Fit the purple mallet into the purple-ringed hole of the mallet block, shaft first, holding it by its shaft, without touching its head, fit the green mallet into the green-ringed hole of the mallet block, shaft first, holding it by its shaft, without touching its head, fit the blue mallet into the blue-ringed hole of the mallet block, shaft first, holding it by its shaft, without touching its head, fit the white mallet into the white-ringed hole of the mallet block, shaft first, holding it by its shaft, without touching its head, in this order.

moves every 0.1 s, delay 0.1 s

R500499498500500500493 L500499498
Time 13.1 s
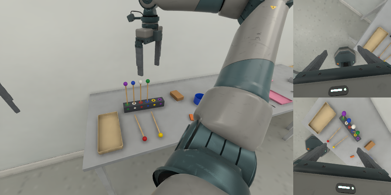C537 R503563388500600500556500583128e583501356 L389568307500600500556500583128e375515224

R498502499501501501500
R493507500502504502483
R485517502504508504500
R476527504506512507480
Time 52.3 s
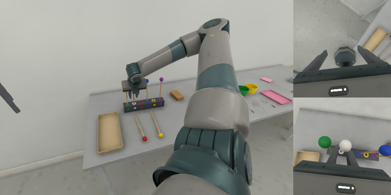C537 R479621413487587548597500526030e563524377 L389569307500600500556500583128e376515224

R504497487
R506494477
R509490467500500500503
R510480461500500500521
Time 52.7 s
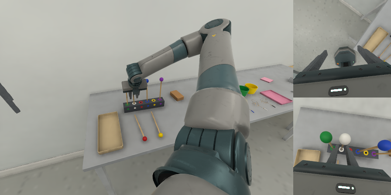C537 R480620407487586549597500526033e566525376 L389569307500600500556500583128e376515224

R510467462
R509453464500500500522
R509442466
R509437467500500499519
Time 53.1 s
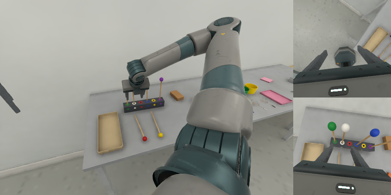C537 R483608396486586549597501526073e571521373 L389568307500600500556500583128e376515224

R509435468
R508442472500501499507
R507453477
R505468484
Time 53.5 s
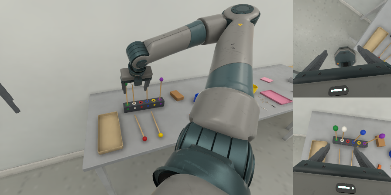C537 R485590388487586549597500526100e576512367 L389568307500600500556500583128e376515224

hold
hold
hold
hold
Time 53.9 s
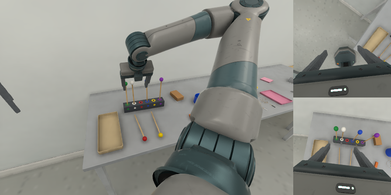C537 R486586386488586549597500525100e576510366 L389569307500600500556500583128e376515224

hold
hold
hold
hold
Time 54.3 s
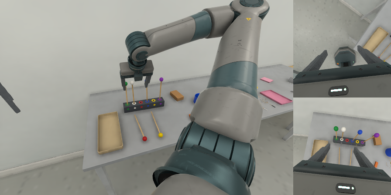C537 R486586386488587549597500525100e576510366 L389569307500600500556500583128e376515224

hold
hold
hold
hold
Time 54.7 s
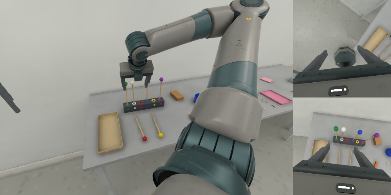C537 R486586386488587549597500525100e576510365 L389569307500600500556500583128e376515224

done
